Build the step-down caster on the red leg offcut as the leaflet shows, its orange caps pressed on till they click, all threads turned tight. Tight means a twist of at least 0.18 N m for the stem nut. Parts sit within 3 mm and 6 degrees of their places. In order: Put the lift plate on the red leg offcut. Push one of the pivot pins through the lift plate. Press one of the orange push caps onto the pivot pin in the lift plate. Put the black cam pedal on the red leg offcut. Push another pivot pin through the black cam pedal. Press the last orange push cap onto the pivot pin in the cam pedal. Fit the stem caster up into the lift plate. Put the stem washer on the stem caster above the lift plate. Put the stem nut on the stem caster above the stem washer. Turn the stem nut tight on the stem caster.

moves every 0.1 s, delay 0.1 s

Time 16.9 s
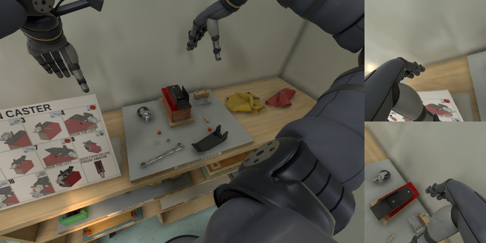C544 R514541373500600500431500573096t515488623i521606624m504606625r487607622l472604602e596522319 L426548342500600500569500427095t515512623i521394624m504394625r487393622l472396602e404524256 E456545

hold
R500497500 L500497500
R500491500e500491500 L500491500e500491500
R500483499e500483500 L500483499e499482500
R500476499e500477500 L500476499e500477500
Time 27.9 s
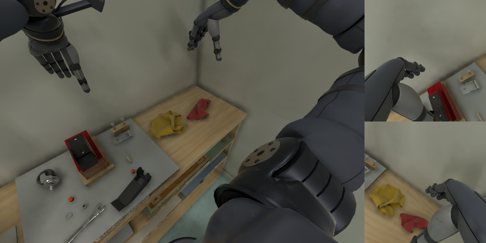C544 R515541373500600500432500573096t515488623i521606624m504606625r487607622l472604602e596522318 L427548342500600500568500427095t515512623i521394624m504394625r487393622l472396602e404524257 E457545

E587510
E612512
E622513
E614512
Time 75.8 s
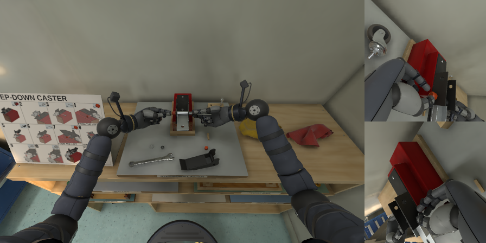C549 R510606353400500501501587550004t515537624i524556625m506556625r490540566l478539560e587614270 L482606354599506509511450414001t515467624i516443625m506457575r490459566l478461559e411622257 E500550

Lt500496500i500504500
Lt500496500i500505500
Lt500496500
Lt500496500i500502500
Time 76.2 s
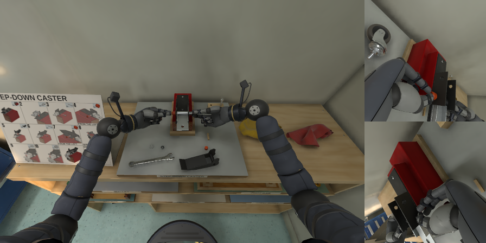C549 R510606353400500501501587550004t515537624i524556625m507556625r490540566l478539560e587614270 L482606354599506509511450414000t515463624i516447626m506457575r490459566l478461559e411622257 E500550

Lt500496500i500501500
Rm500503502 L502500500t501497499i501504499
L504500500t502486495i503516494m501500498r500500498l501500499
R495500500 L506500500t502483493i504519492m501500497r500500497l501500497
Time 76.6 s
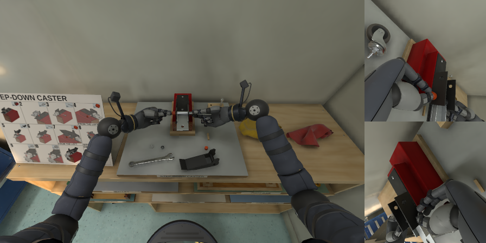C549 R510606353400500501501587550004t515537624i524556625m507556625r490540566l478539560e587614270 L483606354599506509511450414000t515460624i517449626m506457575r490459566l478461559e411622257 E500550

R492500499 L506500500m500500497
R489499499 L508500499t504472486i506528484m500500497r500500497l501500498
R486499499 L511501499t505468483i507533480m500500497r500500497l500500498
R484498499t500501500m500506504 L514501499t504473487i506528484m500500497l500500498
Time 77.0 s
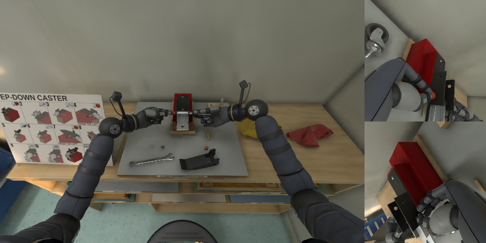C549 R510606354400501502502587550003t515537624i524556625m506553623r490540566l478539560e587614271 L484606354599506510511450414000t514459624i517450625m506456570r490459562l479461556e412622258 E500550

R481498498t501505498i499498499m500503502r500500499 L517501499t504478491i505523489m500500497r500500497l500500498
Rt502511497i499495499m500499501r500500497l501500498 Lt503484494i504518492m500500497r500499498l500499498
Rt503516494i498492497m500497500 L516502499t502489496i502513495l500499499
R488501499t504523490i498489495m500494498r500500497l501500497 L511502499t502495499i502509497m500500501r500499501l500500501
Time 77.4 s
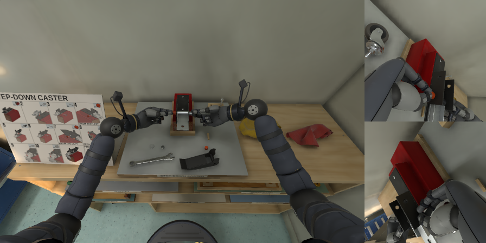C549 R510606354400501502502586550000t514541622i523553624m506550621r490540564l479539558e586614272 L484606355599506510512450414000t514458623i517449626m506456567r490459559l479460553e413623259 E500550

R493502499t504523490r500500497 L506502500m500500502r500500502l500500502
R498503499t504520491i498493497r500500497l501500497 L502502500m500500503r500500502l500500502
R501502499500500500500t503517492i498494497m499496499r500500497 L498501500t502493498i501508497r500500502l501500502
R503502500t502513495i498496499m499498500r500500497l500500498 L497501500t501491497i501509497
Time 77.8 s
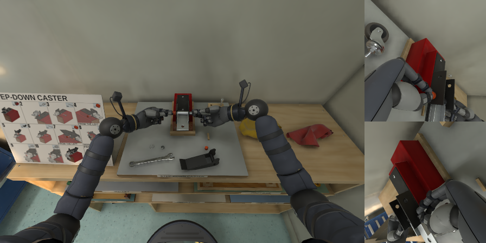C549 R510605353400500501501587550000t515544622i523550623m506550621r490540561l479539555e587614271 L484606354599506509511450414000t515460624i518450625m506457569r490459561l478460555e412622258 E500550

R504502500t502509496i499498499m500499500l500500498 L497501500t501494498i500504498m500500501
R504501500t502507498i499499500m500500501r500501497l500501498 Lt501495499i500502499m500500502r500501501l500501501
Rt501504499i500499500m500500501 Lt502485495i502513495m500500501
Rt500494502i501504501m500505503r500500506l500499505 Lt502485495i502515495m500500499r500500499l500500499
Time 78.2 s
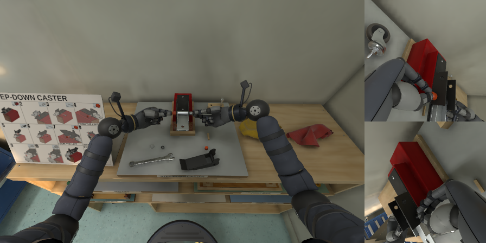C549 R511606353400500501501587550000t515544622i523552624m506552623r491541558l479540553e587614270 L483606354599506509511450414000t514459624i517449625m506457571r490459563l479461557e412622258 E500550

Rt500494502l500499505 Lt502485494i502516493
Lt503484494m500500498
Rl500500502 Lt502490496i500508497m500500501r499500500l500500501
Rr499500502l500500502 Lt501504499i495492501m500500503r500500502l500500502
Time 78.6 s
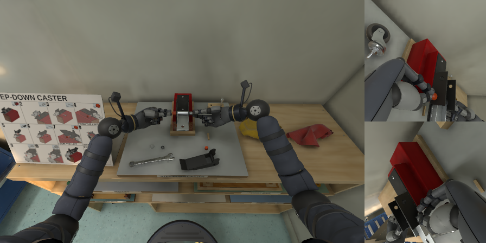C549 R511606353400500501501587550003t515539624i524556625m506556625r491540564l479539557e587614270 L483606354599506509511450414000t512457624i522456623m506457569r490459562l479460556e412622258 E500550

Lt503515501i495480503m500500505r500500503
Lt505514501i498479502l500500502
Rr500500501 Li498486500r500500502l500500502
Lt501503500
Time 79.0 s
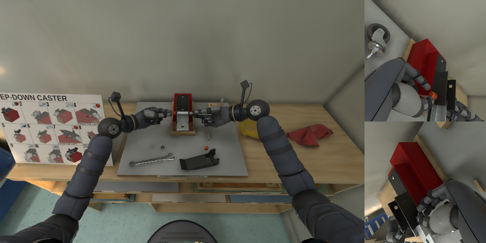C549 R511606353400500501501587550003t515538624i524556625m506556625r490540565l479539559e587614270 L483606354599506509511450414008t514470624i517437626m506457574r490459564l478460558e412622257 E500550

Lr500501501
Lr500501501l501501501
L504499500i499500500
L507499500
L508499499
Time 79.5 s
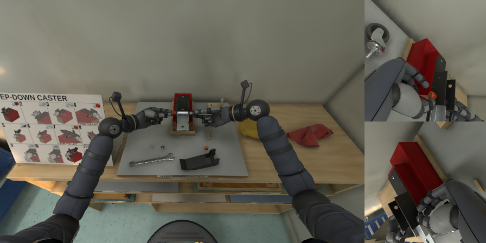C549 R511606353400500501501587550003t515538624i524556625m506556625r490540566l479539559e588614270 L484606354599506509511450414011t515472624i515435626m506456574r490460566l479461560e412622258 E500550

L507500499
L504500500
hold
L500500500
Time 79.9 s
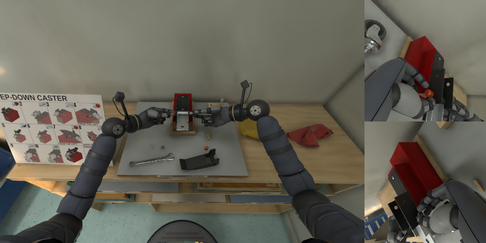C549 R511606353400500501501587550003t515538624i524556625m506556625r490540566l479539559e587614270 L486606354599506509511450414011t515472624i515435626m506456574r490460566l479461560e414623258 E500550

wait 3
Lt501496500i501506500
hold
Li501506500
Lt500497501i501506500
Li501506500
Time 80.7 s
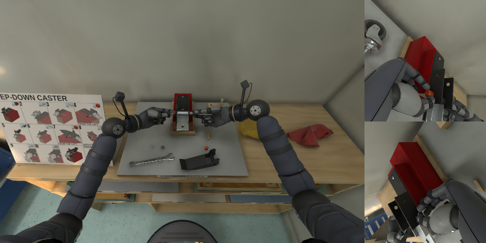C549 R511606353400500501501587550003t515538624i524556625m506556625r490540566l479539559e587614270 L486606354599506509511450414005t515468624i516440626m506457574r490460566l479461560e414623258 E500550

Lt500498499i500504498
Lt501494497i501508496m500500498r500499498l500499498
Lt501489496i502512495m500500497r500500497l500500497
L499500499m500500497r500500497l501500497
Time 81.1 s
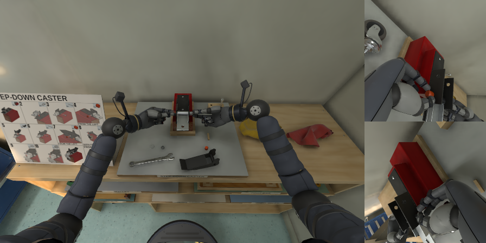C549 R511606353400500501501587550003t515538624i524556625m506556625r490540566l479539559e588614270 L486606354599506509511450414003t515468624i516442626m506456574r490460566l479461559e414623258 E500550

L497500499m500500497r500500497l501500497
L496500500m500500497r500500497
Li501511496m500500497r500500497l500500498
Lm500500497r500500497l500500498
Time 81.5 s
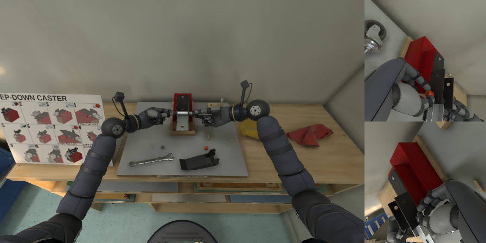C549 R511606353400500501501587550003t515538624i524556625m506556625r490540566l479539559e587614270 L486606353599506509511450414002t516467624i517443625m506456570r490460562l479461556e413623258 E500550

hold
Lm500500497r500499497l500499498
Rt500491500i500508500m500508500 Lt501495498i501505498m500500499r500500499l500500499
Rt500482500i500517500m500517500 Lt500499500i501500500m500500501r500500501l500500501
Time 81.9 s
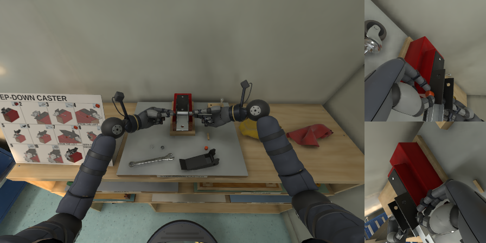C549 R511606353400500501501587550004t515538624i524556625m506556625r490540566l479539559e587614270 L486606354599506509511450414002t516467624i516443625m507456566r491460558l479460553e413623258 E500550

Rt500476500i500523500m500523500 Lt500501500i500499500m500500502
Rt500481500i500518500m500518500 Lt500503500i499498500
Lt500504500i499496500
Lt500506500i499491500m500500502r500500502l500500501
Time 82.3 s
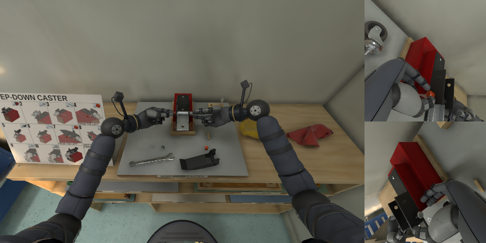C549 R511606353400500501501587550052t515514625i524580625m506580625r490540566l479539559e588614270 L485606354599506509511450414006t515470624i516441625m507456568r491460559l479460554e413623258 E500550

Lt500503500l500500502
Lt500502500m500500502
Lm500500502r499500502l500500502
Lm500500502
R504500500502498500500 L495499499500500501500m500500502r500500502l500500502
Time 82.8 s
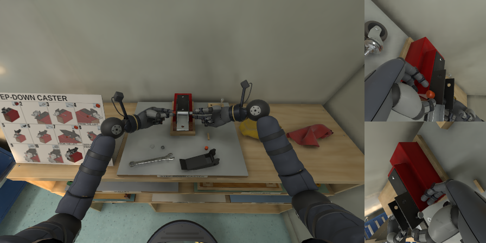C549 R511606353400500501501587550056t515511624i524582625m506582625r490540566l479539559e587614270 L485606354599506509511450414014t515474624i515432626m507456570r490460562l478460556e413623258 E500550

R513500500505496499500 L485499498501500503500m500500502r500500502
R517500498512490498500 L481501490501501506500m499500502r500500502l500500502
R516501495521481497500 L486502478501501510500m499500502r500500502
R512501493528475497500 L497503463502502518500m500500502
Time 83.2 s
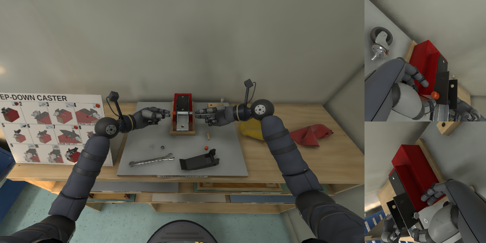C549 R515606353400502494498582558056t515511624i524582625m506582625r490540566l479539559e590613269 L480606352599510509513451414014t515474624i515432626m506456573r490460564l478461558e409621256 E500550

R509501491530473497500 L508504450503503527500
R505501489531473498500 L517507448503503530500
R502501489532472499500 L524510454502501529500
R501500489532472500500 L527512469502500523500
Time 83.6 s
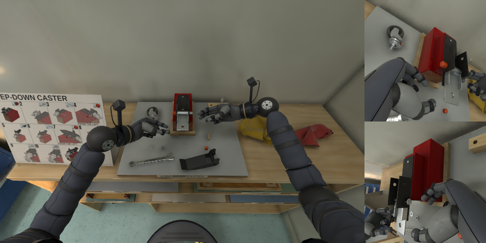C549 R520607348408514464477556580056t515511624i524582625m506582625r490540566l479539559e591611272 L481609335592539507524460412014t515474624i515432626m506457574r490460566l478460559e403620251 E500550

R500500489531472501500 L525511487501500514500
R499501490530472502500 L518508498500501507500
R498500490530471503500 L508504501500501503500
R498500488530470504500
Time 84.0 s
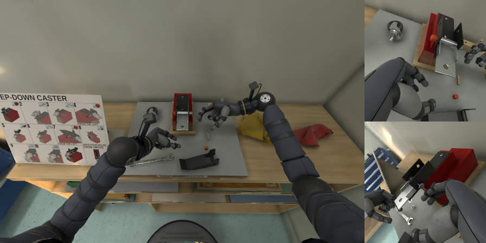C549 R521608342431539439438512578056t515511624i524582625m506582625r490540566l479539559e587609279 L491615325577563508534470411015t515474624i515432626m506456574r490460566l478460559e411623255 E500550

R498500487529470505500
R498500488528470506500
R498500488528470507500
R498500488527469508500e499485516
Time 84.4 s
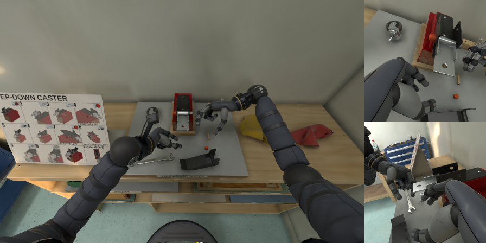C549 R521609337456563436411480541056t515511624i524582625m506582625r490540566l479539559e583605286 L492615325576564508534471411015t515474624i515432626m506456574r490460566l478460559e411623256 E500550

R498501487526468508500e510477517
R499501487525468508500e514472517
R500502486524468509500e512473515
R500502486524468510500e509476514
